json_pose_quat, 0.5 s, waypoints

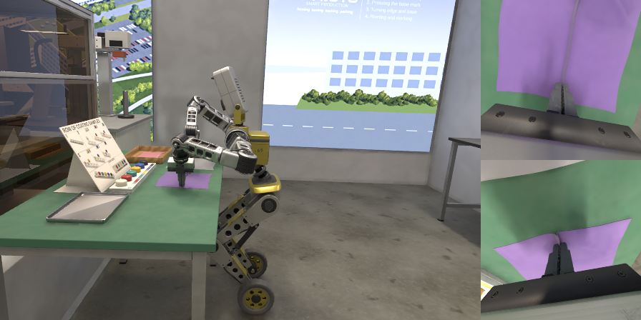R 293 178 16, 1 29 -96, -100 3 0, 2. L 298 385 16, 0 -29 -96, -100 3 -1, 2. Base. Camera 101 1837 460, -4 -97 -22, -100 3 5
{"right": {"position": [0.293, 0.178, 0.016], "rotation": [0.107, -0.690, 0.708, 0.102], "gripper": 0.002}, "left": {"position": [0.298, 0.385, 0.016], "rotation": [0.104, 0.690, -0.709, 0.107], "gripper": 0.002}, "base": [0.000, 0.000, 0.000]}

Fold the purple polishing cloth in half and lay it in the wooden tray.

{"right": {"position": [0.293, 0.178, 0.063], "rotation": [0.106, -0.690, 0.708, 0.102], "gripper": 0.003}, "left": {"position": [0.297, 0.385, 0.064], "rotation": [0.105, 0.690, -0.708, 0.106], "gripper": 0.004}}
